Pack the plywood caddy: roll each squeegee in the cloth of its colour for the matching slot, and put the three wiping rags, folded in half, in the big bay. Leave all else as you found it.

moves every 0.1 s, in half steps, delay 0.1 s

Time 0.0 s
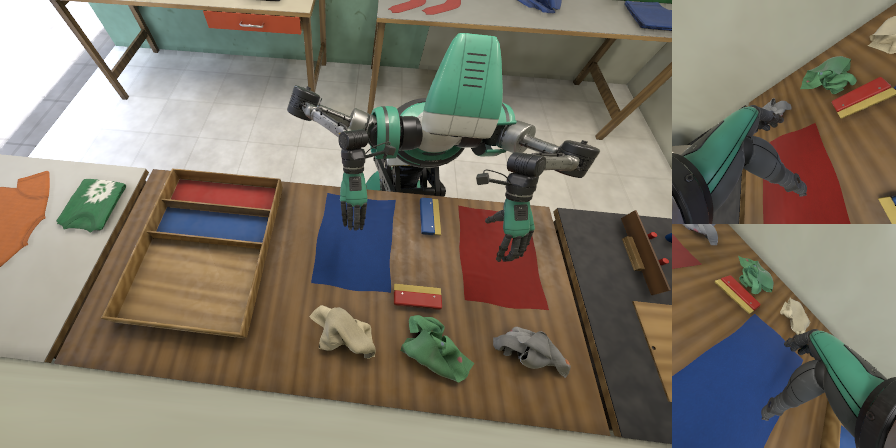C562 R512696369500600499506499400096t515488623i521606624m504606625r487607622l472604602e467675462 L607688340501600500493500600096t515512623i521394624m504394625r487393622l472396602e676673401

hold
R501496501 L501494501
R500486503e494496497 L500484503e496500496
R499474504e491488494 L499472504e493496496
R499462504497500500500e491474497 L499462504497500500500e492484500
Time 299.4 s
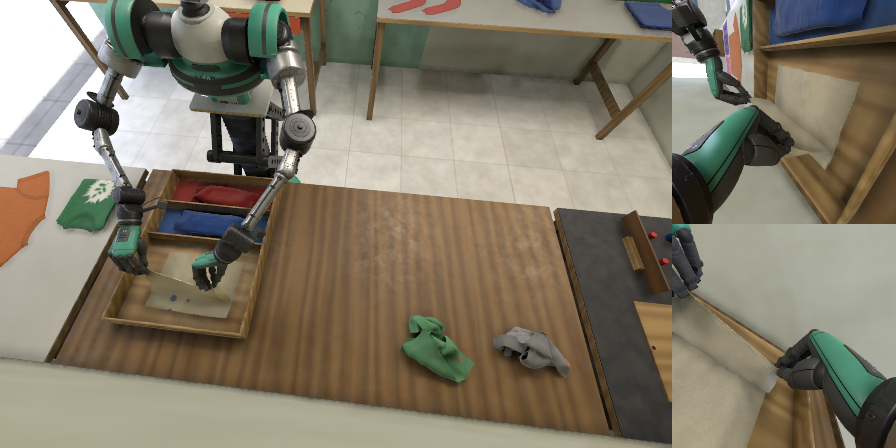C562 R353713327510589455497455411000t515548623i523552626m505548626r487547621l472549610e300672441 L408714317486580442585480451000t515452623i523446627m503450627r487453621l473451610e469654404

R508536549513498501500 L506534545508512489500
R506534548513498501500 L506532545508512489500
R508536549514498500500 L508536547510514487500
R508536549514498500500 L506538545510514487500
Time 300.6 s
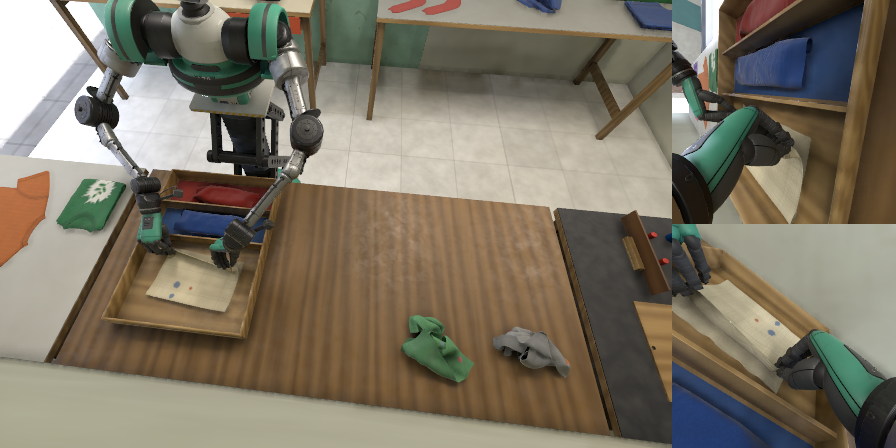C562 R356729348511596476499476403000t515548623i523552626m505548626r487547621l472549610e296675448 L411730338491589455569474433000t515452623i523446627m503450627r487453621l473451610e474657407

hold
Rt503523487i496481491m500492495r500501501l500501500 Lt504477488i496520492m502510494r500498501l499498500
Rt501506496i498494497m499503499r500509501l499507500 Lt502494496i497507497m501498498r500492501l498491501
Rt500485501i499508499m499515500r499515501l499519501 Lt501514501i498492499m501488498r500481502l498483501
Rt500481502i499512500m499515501r500517500l500519500 Lt500522502i498488500m501485499r499481500l500485500
Rt500477502i498514499m499513499r501511500 Lt501526503i499484499r500486500l501490499
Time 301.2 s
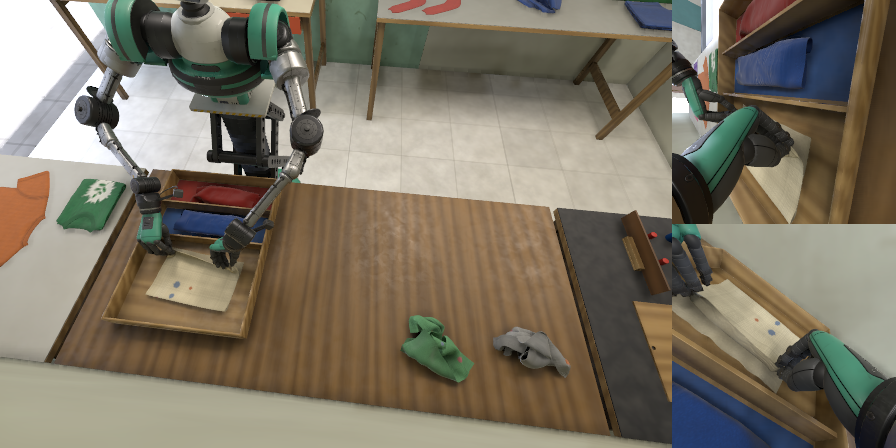C562 R356729348511596476499476403000t515542623i522556626m505557625r486558622l471561610e296675448 L411730338491589455569474433000t514456622i522443626m503443626r487441623l471440611e474657407

Rt500486501m499509500r501507499l502505499 Lt500515501i499491499m501492500r501494499l501495499
Rt500495500i499504499m499504499 Lt500504500i500497499l501495499
hold
Rt500501500i500499500r500501500 Li500501500l500498500
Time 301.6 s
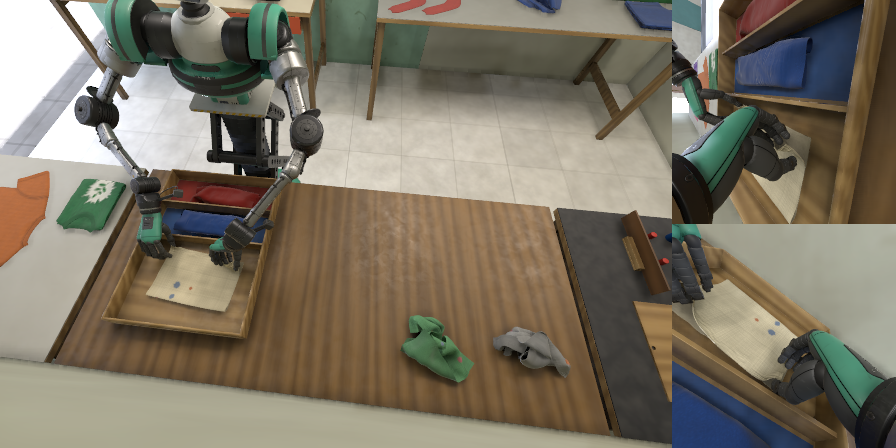C562 R356729348511596476499476403027t515525624i521568625m504567625r487567621l473570609e296675448 L411730338491589455569474433028t515475624i521432625m504432625r488432622l473431609e474657407

hold
Lm500501500
hold
R500492500e494490494 L499492501
R500478500 L500478503
R500462500 L501462501
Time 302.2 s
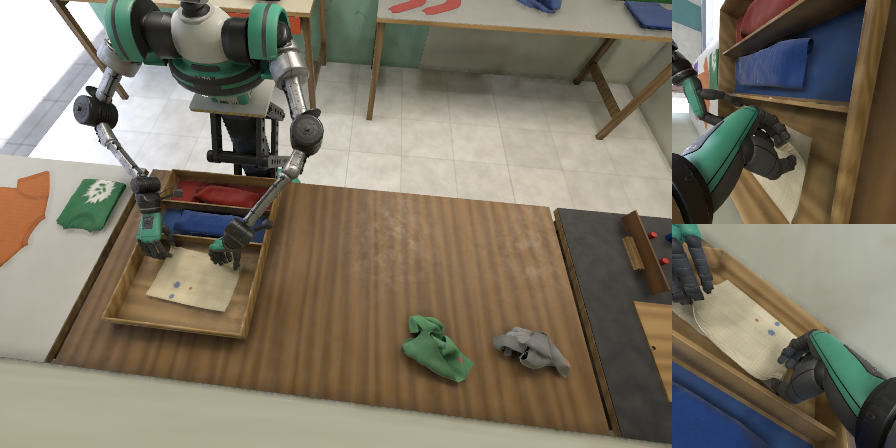C562 R356727348511596476499476403026t515526624i521567625m504567625r487568621l473570609e295673448 L411728338491589455569474433026t515474624i521432625m504433625r488432622l472430609e474657407

R500452500 L503452503501498501500e520476497
R500450500 L500450503503492506500e523476500
R497456497497500500500 L503454500506480511500
R494464494496500501500 L504460496506470517500
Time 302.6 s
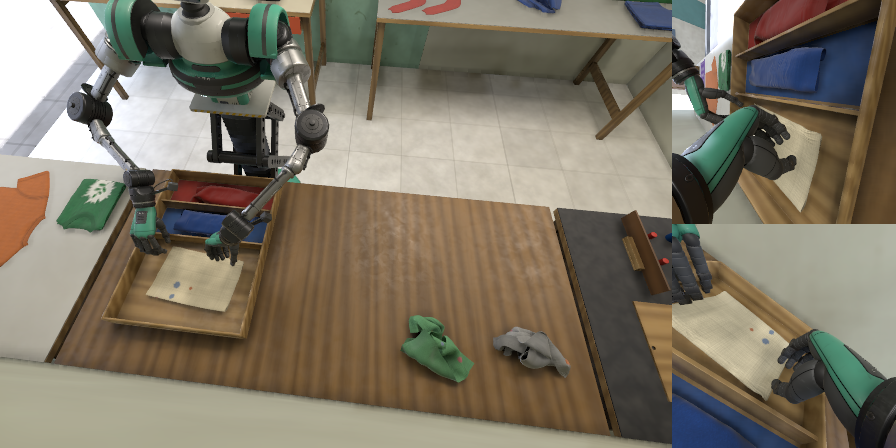C562 R356718348511596475499475403026t515526624i521567625m504567625r487568621l473570609e293670447 L411719338490589456575477437026t515474624i521432625m504433625r488432622l472430609e479653407

R491470492494500500500 L506468494509468520500
R491474489 L506472494509468520500
R490478487496500499500 L506476494509468520500
R489482486 L506478491506468520500
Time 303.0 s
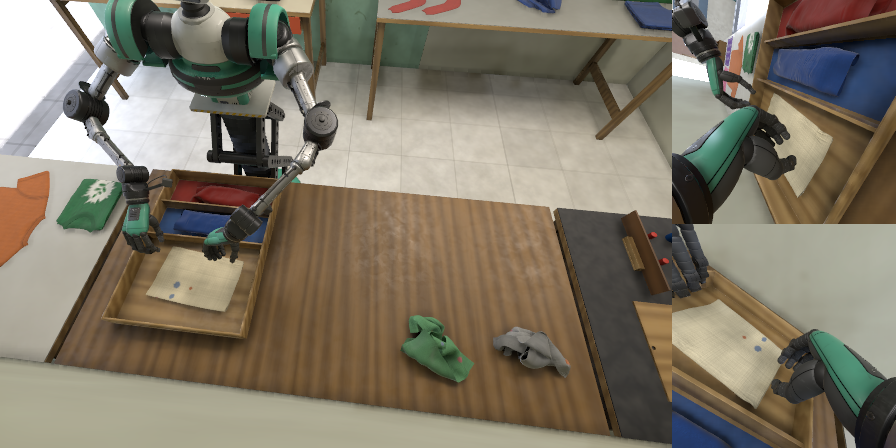C562 R354713346511595472499472404026t515526624i521567625m504567625r487568621l473570609e292669447 L412713337488590459589492456026t515474624i521432625m504433625r488432622l472430609e485653410

R487484487494500500500 L506482491506468520500
R489484489 L504482493507468518500
R490484490496500501500 L504482496507468518500
R491482492496500501500 L503482494506468520500
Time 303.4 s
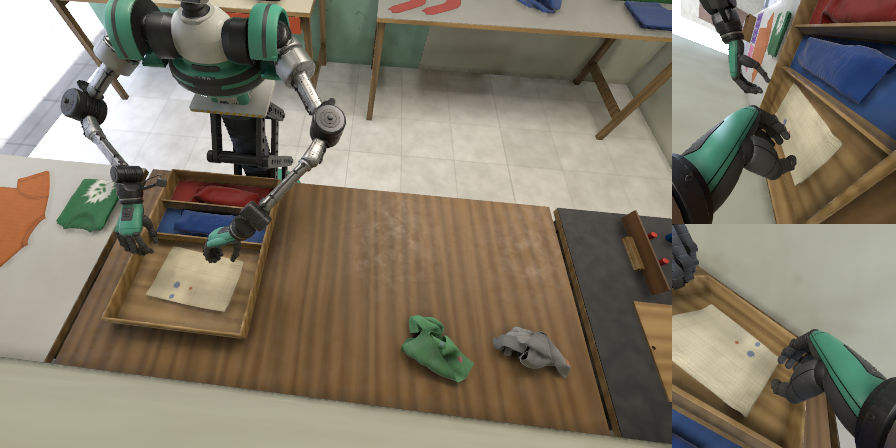C562 R352709343511595469499469405026t515526624i521567625m504567625r487568621l473570609e291668447 L413709335485591460597506477026t515474624i521432625m504433625r488432622l472430609e490654413

R493484493 L504484493506468520500
R493484493497502500500 L503484494506468520500e524494515
R494486492497502500500 L503484494504468518500
R493486493496500501500 L503486494506468517500
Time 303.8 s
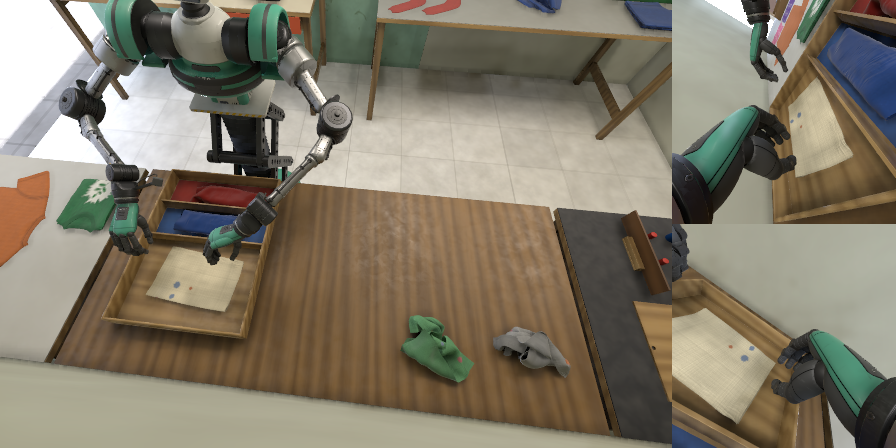C562 R350706342510594467499467406026t515526624i521567625m504567625r487568621l473570609e290667447 L413706334482590460598520501026t515474624i521432625m504433625r488432622l472430609e495653417

R493486493496500501500 L501488493506468517500
R493488493 L501488493506466520500
R496488493497500500500 L501490496504466518500
R496488493496500501500 L503490494504466518500
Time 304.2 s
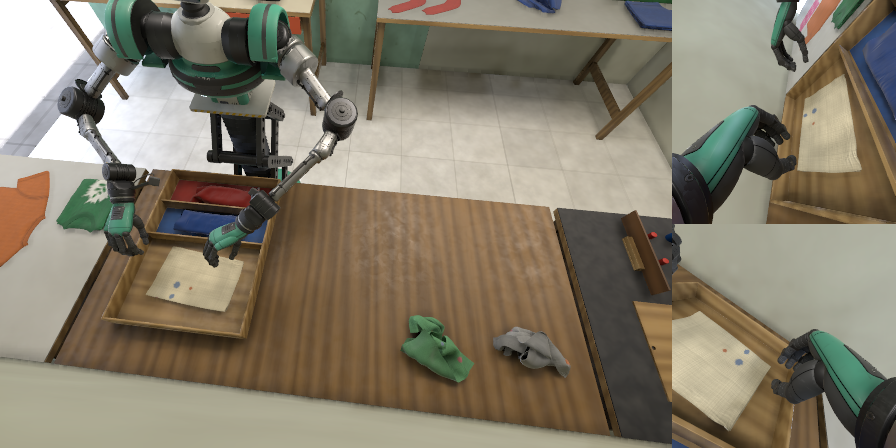C562 R349704340509593465499465406026t515526624i521567625m504567625r487568621l473570609e290666446 L413704333480589460592531525026t515474624i521432625m504433625r488432622l472430609e498652419

R494488494494500500500 L500490494506468517500
R494490494 L500490494507468518500
R496492496497500500500 L499490496507468518500
R496492493 L499492496509466517500
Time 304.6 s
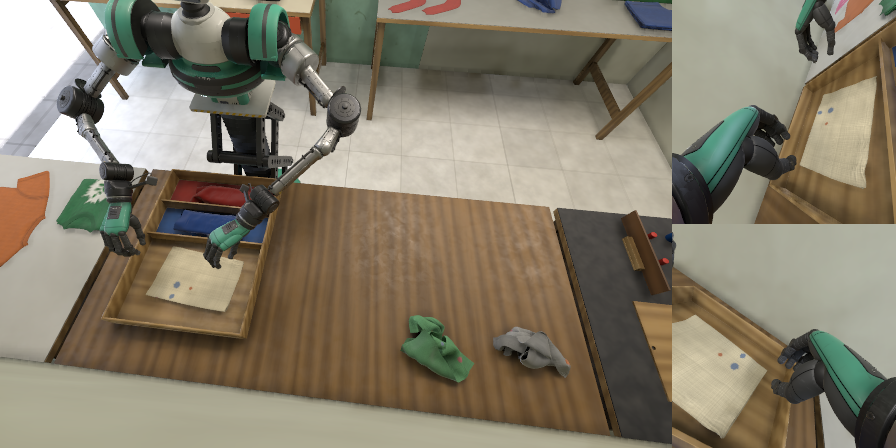C562 R348702339509592462499462407026t515526624i521567625m504567625r487568621l473570609e290666447 L413702331479589459579540546026t515474624i521432625m504433625r488432622l472430609e500651421

R497492494497500500500 L500492494509466514500
R497492494 L500492494509464514500
R497492494497500500500 L501492493509464514500
R496492493497502500500 L500492492509464514500
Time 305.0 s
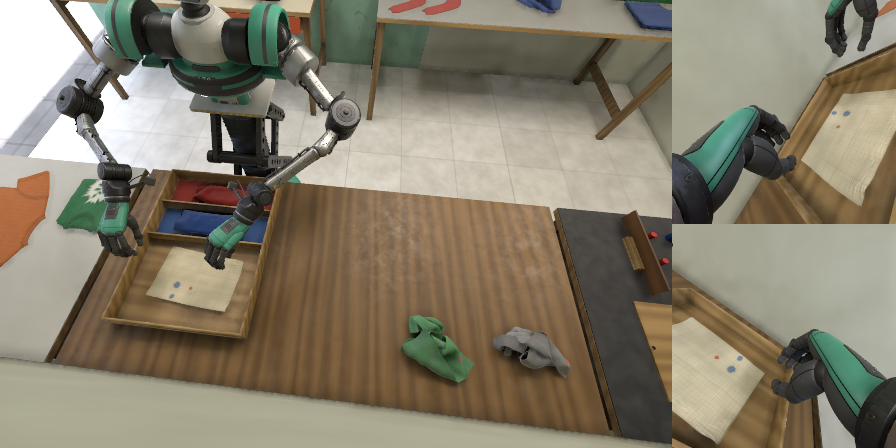C562 R347700338509592461499461408026t515526624i521567625m504567625r487568621l473570609e290666446 L413700330480589460561544566026t515474624i521432625m504433625r488432622l472430609e499659424

R497492494497502500500 L500492492509466514500
R497494494497500500500 L498494493509466514500
R497494494 L500494494509464514500
R497494494497500500500 L500494494507466513500e479524502
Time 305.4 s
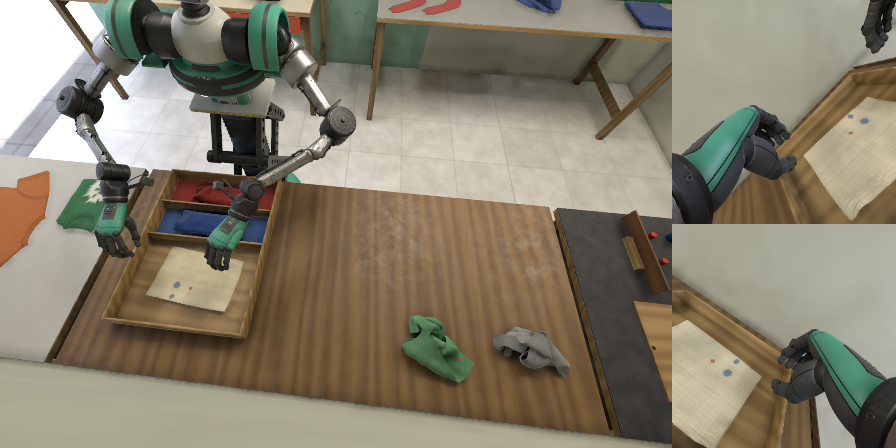C562 R346699336509591459499459409026t515526624i521567625m504567625r487568621l473570609e290666446 L413699329481590460538544581026t515474624i521432625m504433625r488432622l472430609e495667425

L500496494507472510500
R501498499 L500496497506478508500
R500498500 L501500499504484507500
R500498500497500500500 L499500499501490504500
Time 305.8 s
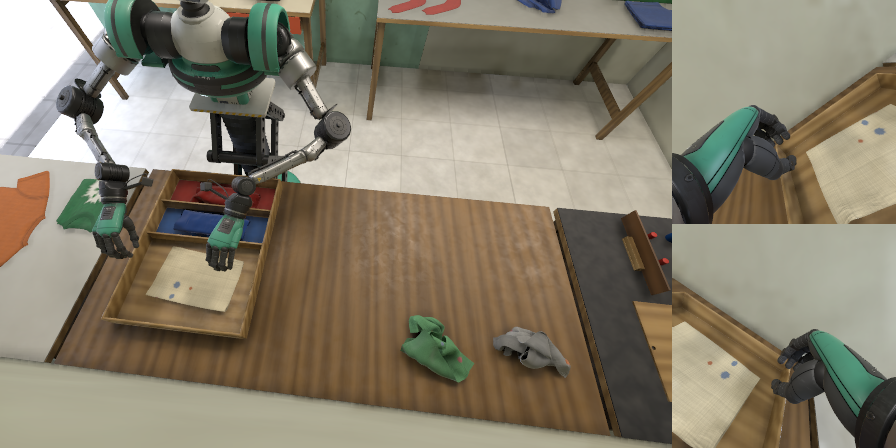C562 R346698336509591459499458409026t515526624i521567625m504567625r487568621l473570609e290665446 L413698328481590461521542588026t515474624i521432625m504433625r488432622l472430609e492670425

hold
R500500500500500500500
hold
hold
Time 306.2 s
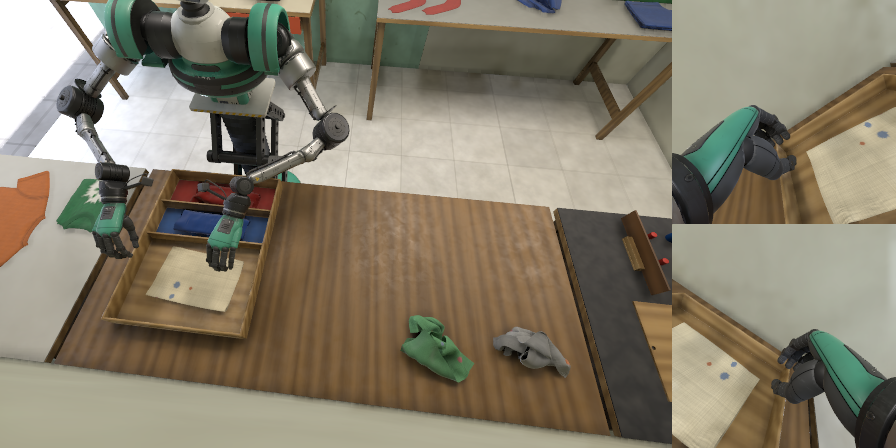C562 R346698335509590458499458409026t515526624i521567625m504567625r487568621l473570609e290665446 L413698328481590461519542589026t515474624i521432625m504433625r488432622l472430609e491671425

hold
B500501500
B500504500
B500509500
B500514500
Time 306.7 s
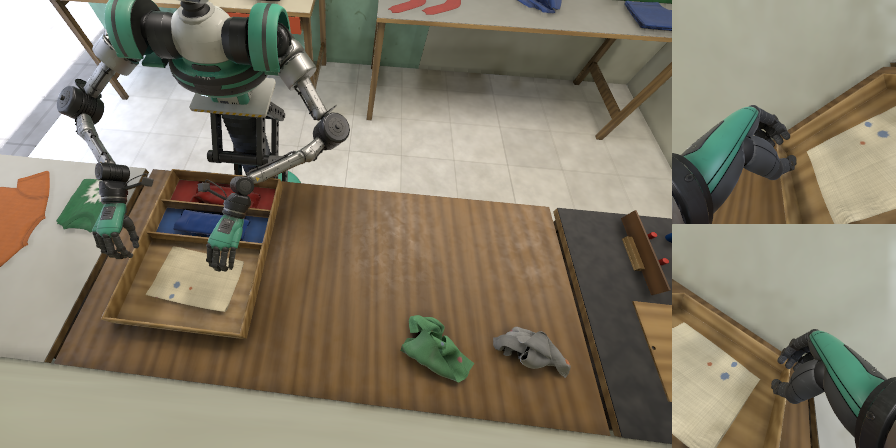C562 R347698335509590458498458409026t515526624i521567625m504567625r487568621l473570609e291665446 L414698328482590461519542589026t515474624i521432625m504433625r488432622l472430609e492671425

B500519500
B500524500
B500529500
B500533500
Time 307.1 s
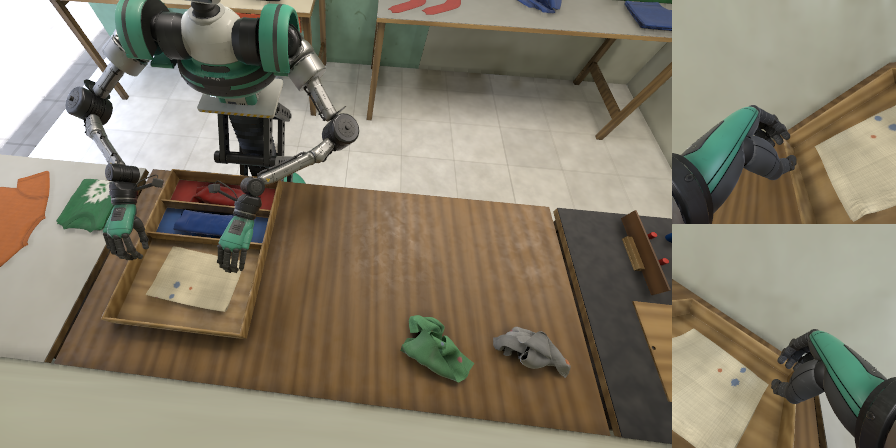C562 R357698334509590458499458409026t515526624i521567625m504567625r487568621l473570609e301665445 L424698327482590461519542589026t515474624i521432625m504433625r488432622l472430609e502671424

B500537500
B500541500
B500545500
B500549500
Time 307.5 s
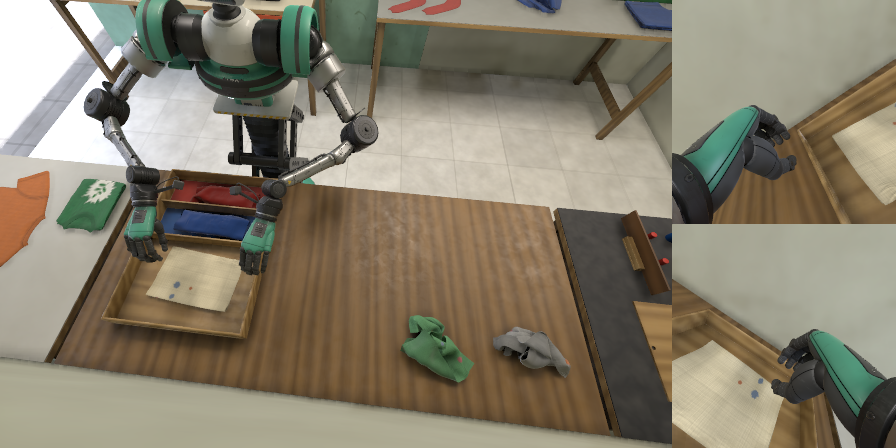C562 R373698332509590458499458409026t515526624i521567625m504567625r487568621l473570609e317665443 L440698325482590461519542589026t515474624i521432625m504433625r488432622l472430609e518671422

B501553500
B501556499
B500558499
B500561500
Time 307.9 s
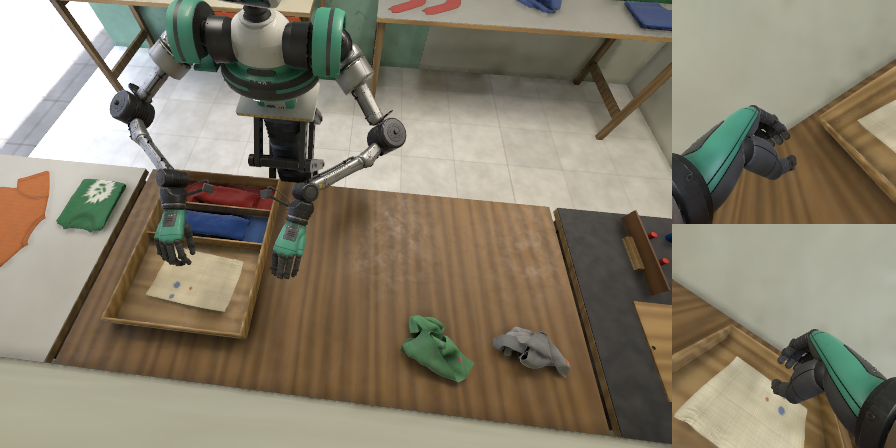C562 R395698330509590458498458409026t515526624i521567625m504567625r487568621l473570609e339665441 L462698322481590461519542589026t515474624i521432625m504433625r488432622l472430609e540671419

B500563500
L501498501 B500565500
B500566500
B500568500
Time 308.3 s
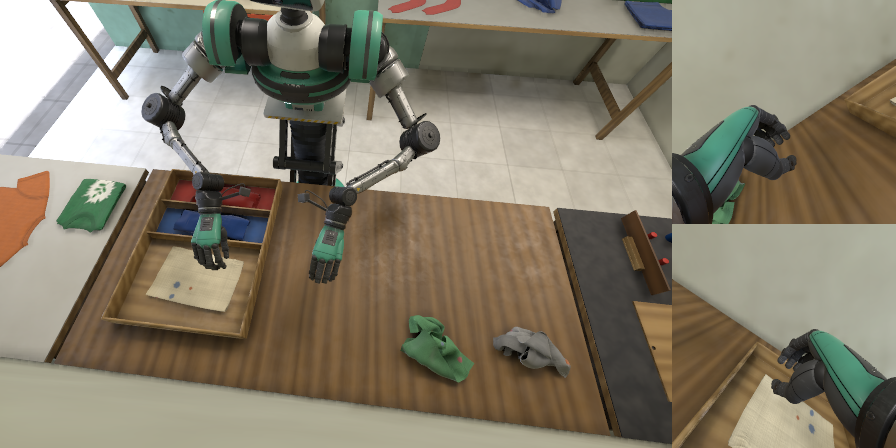C562 R422698327509590458498458409026t515526624i521567625m504567625r487568621l473570609e366665437 L489698319482590461519542589026t515474624i521432625m504433625r488432622l472430609e567671416

B500569500
B500569500
B501569500
B501569499
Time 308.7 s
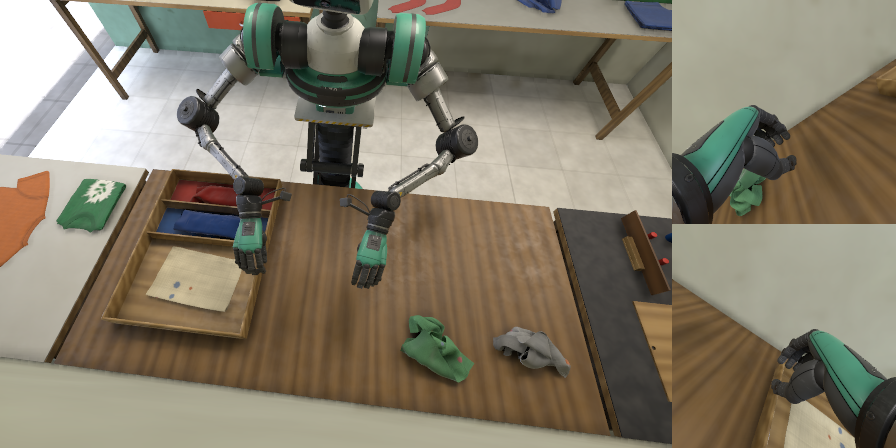C562 R450698323509590458498458409026t515526624i521567625m504567625r487568621l473570609e394665434 L517698316481590461519543588026t515474624i521432625m504433625r488432622l472430609e595671413

B500568499
B500567500
B500566500
B500564500
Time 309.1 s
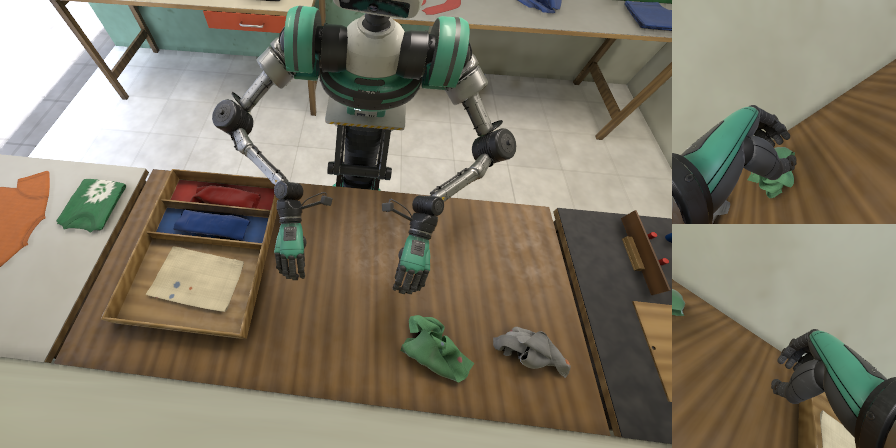C562 R477698320509590458498458409026t515526624i521567625m504567625r487568621l473570609e421665431 L544698312481590461519542588026t515474624i521432625m504433625r488432622l472430609e622671409

B500562500
B500560500
B500558500
B500554500
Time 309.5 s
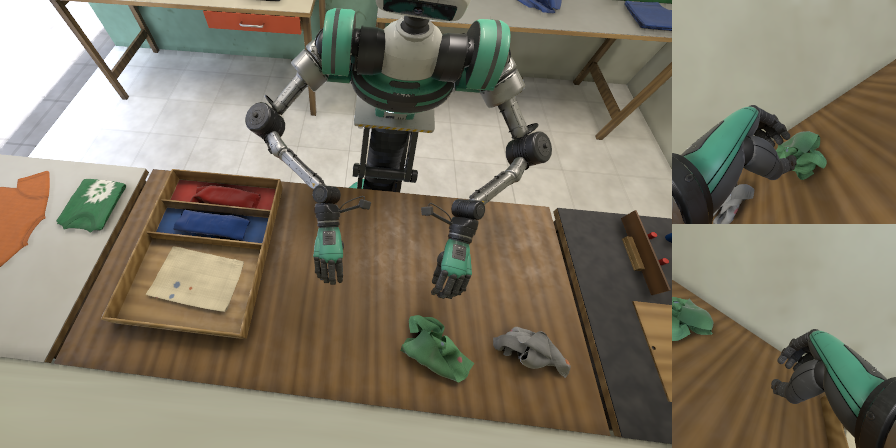C562 R502698317508590458498458409026t515526624i521567625m504567625r487568621l473570609e446665428 L569698309481590461519542588026t515474624i521432625m504433625r488432622l472430609e647671406

B500551500
B500547500
B500543500
B501539500
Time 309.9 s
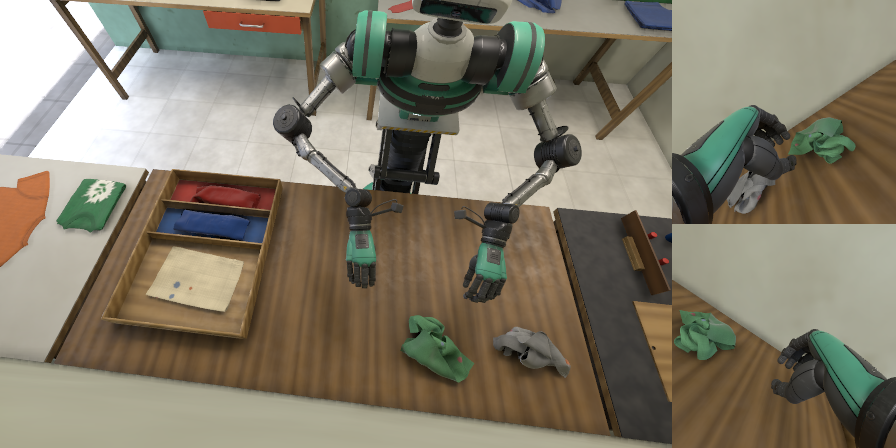C562 R522698315508590458498458409026t515526624i521567625m504567625r487568621l473570609e466665426 L589698307481590461519542588026t515474624i521432625m504433625r488432622l472430609e667671404

B501536500
B500531500
B500526500
B500521500
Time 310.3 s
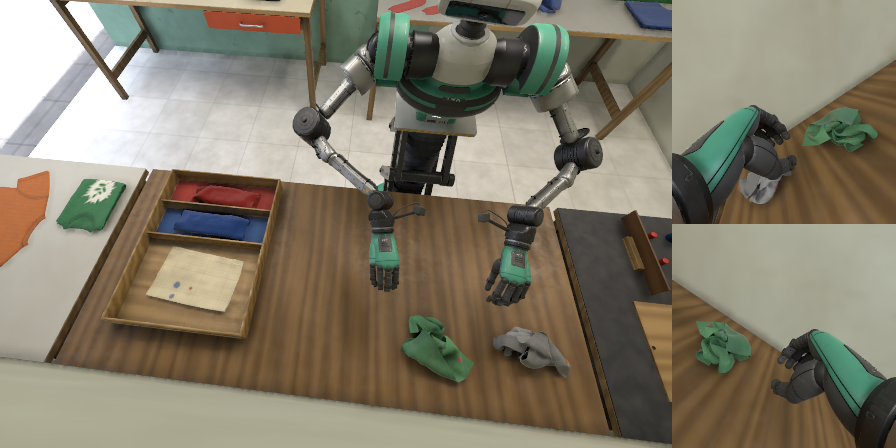C562 R535698313508590458498458409026t515526624i521567625m504567625r487568621l473570609e479666424 L602698305481590461519542589026t515474624i521432625m504433625r488432622l472430609e680671402

B500517500
B500512500
B500507500
hold
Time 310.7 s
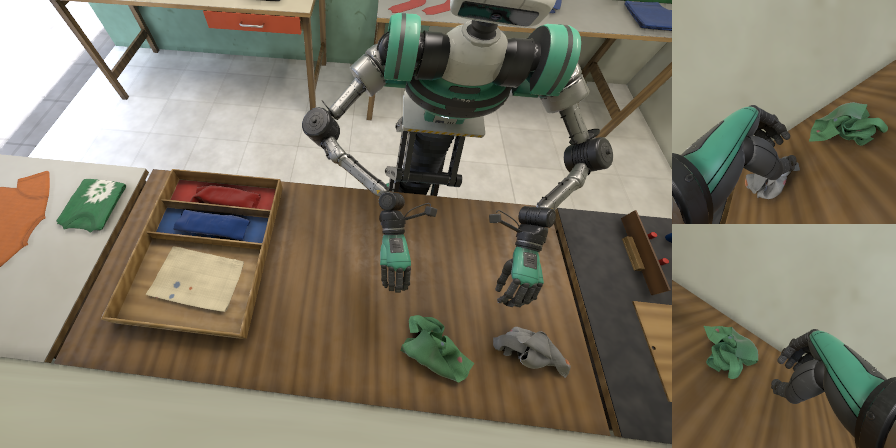C562 R540698313508590458498458409026t515526624i521567625m504567625r487568621l473570609e484665423 L607698305481590461519542588026t515474624i521432625m504433625r488432622l472430609e685671402

hold
hold
hold
hold
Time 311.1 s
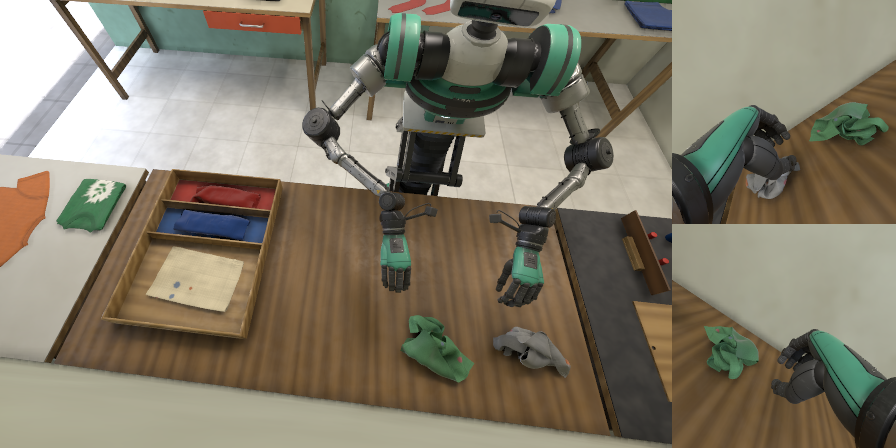C562 R540698313509590458498458409026t515526624i521567625m504567625r487568621l473570609e484665423 L607698305481590461519542588026t515474624i521432625m504433625r488432622l472430609e685671402

hold
hold
hold
R504502493t500498500i500502500m500502500r500502500l500502500
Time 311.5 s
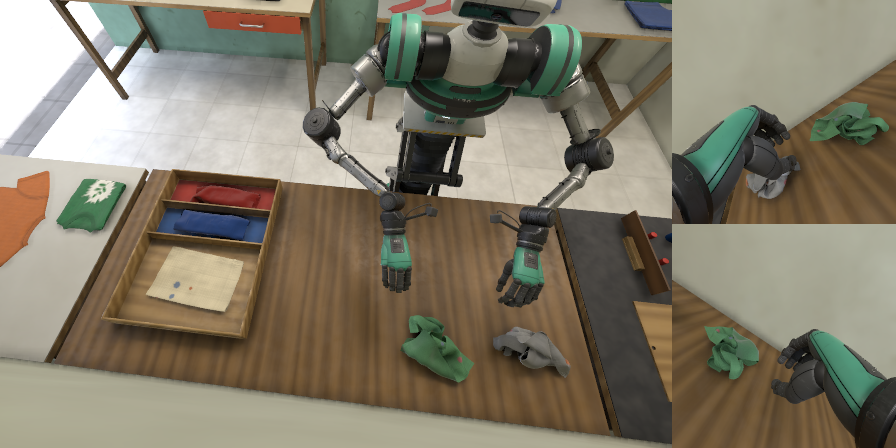C562 R540698313509590458498458409026t515526624i521567625m504567625r487568621l473570609e484665423 L607698305481590461519542588026t515474624i521432625m504433625r488432622l472430609e685671402

R513506484497500500500t500493500i500508500m500508500r500508500l500508500
R524510473494500500500t500493500
R526516464493500502500
R535522456490498502500
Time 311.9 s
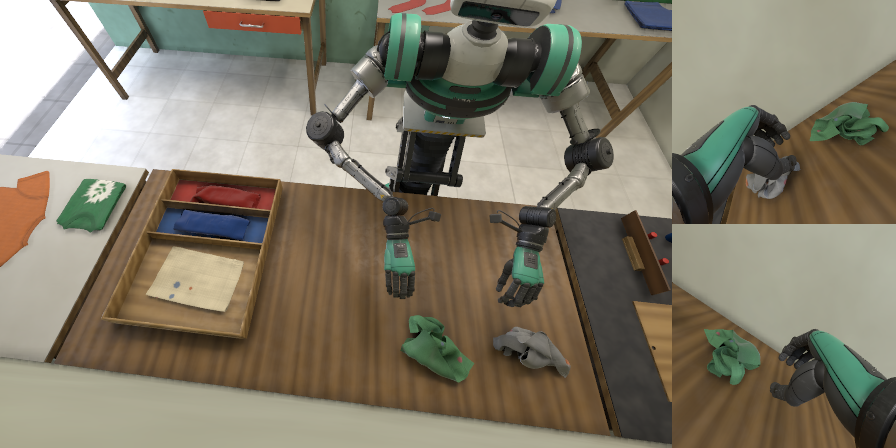C562 R544700307508589455499455411040t515519624i521575625m503575625r487575621l473577610e489668420 L607698305481590461519542588026t515474624i521432625m504433625r488432622l472430609e685671402

R539528449489498500500t500499500
R542532449489500500500
R540534450489500500500
R540538450487498502500
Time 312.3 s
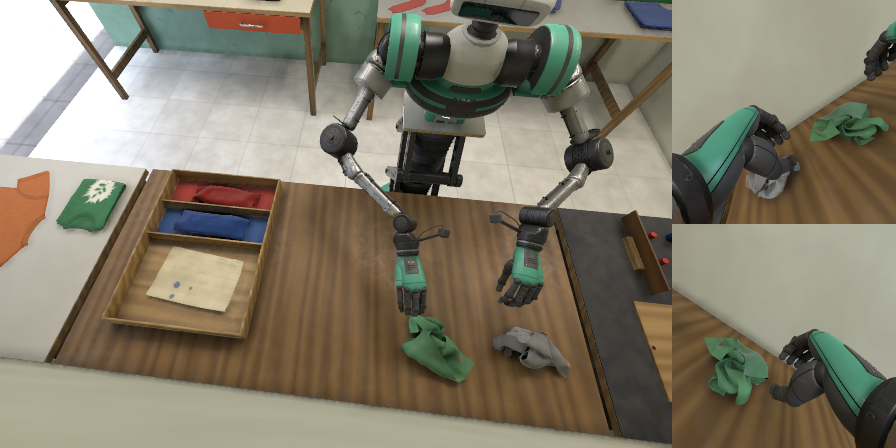C562 R552707297508586449500449414041t515519624i521575625m503575625r487576621l473578609e501673414 L607698305481590461519542588026t515474624i521432625m504433625r488432622l472430609e685671402

R538540453487498502500
R533538460487500502500
R528534469489500500500
R520528477492500500500
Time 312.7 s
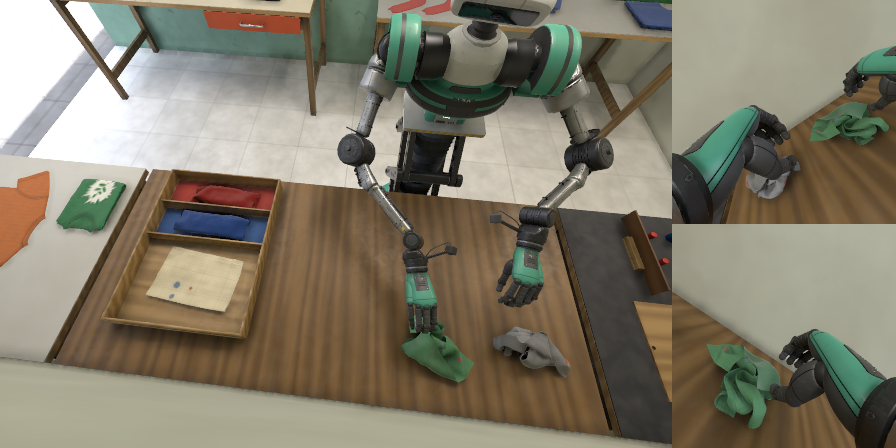C562 R559714288508581442501442418041t515519624i521575625m503575625r487576621l473578609e514678410 L607698305481590461519542588026t515474624i521432625m504433625r488432622l472430609e685671402

R513520484494500500500
R507510493
hold
R499500501
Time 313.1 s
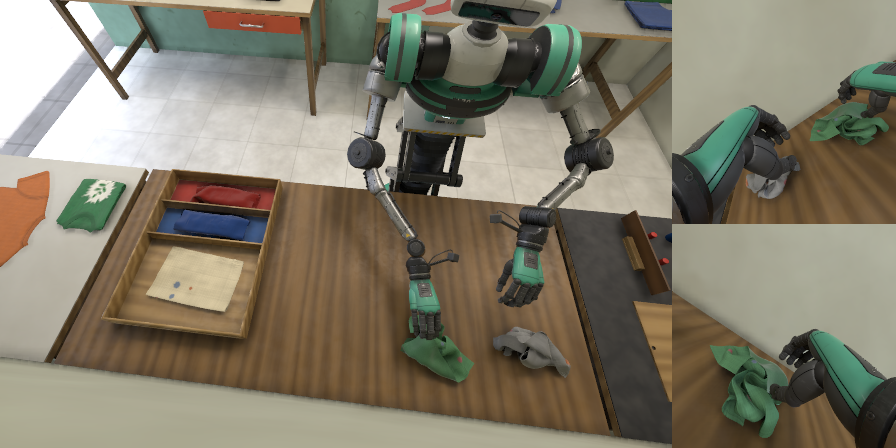C562 R561717286508580441501440420041t515519624i521575625m503575625r487576621l473578609e519679409 L607698305481590461519542588026t515474624i521432625m504433625r488432622l472430609e685671402

Re494496497
hold
hold
R501502499
